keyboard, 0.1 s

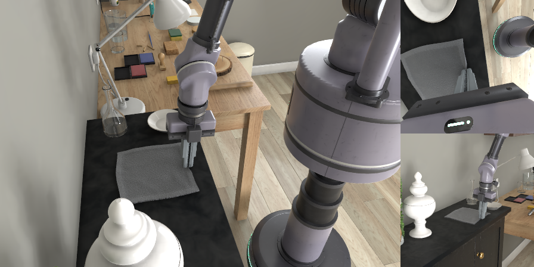R -34 582 593, -9 100 -2, 97 9 24, 3. Camera 1498, 0 64 77, 100 0 0

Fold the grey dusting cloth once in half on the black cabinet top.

> a1 s1 x3
